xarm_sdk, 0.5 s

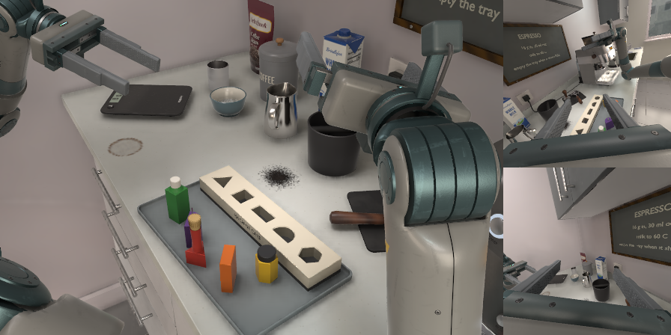R 527 -365 387, 76 65 -7, 61 -74 -29, 128. L 485 13 282, 23 -93 -29, -97 -22 -6, 78. Camera 17 -610 619, 63 52 -58, 62 -78 -1
right.set_servo_cartesian([526.8, -364.7, 387.1, -103.5, -72.4, -36.5])
right.set_gripper_position(850)
left.set_servo_cartesian([485.5, 13.2, 282.2, -167.6, -72.6, -89.1])
left.set_gripper_position(515)

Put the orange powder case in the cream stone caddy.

right.set_servo_cartesian([527.2, -365.3, 386.8, -103.5, -72.5, -36.5])
left.set_servo_cartesian([454.3, -101.7, 227.0, -179.8, -53.1, -69.0])
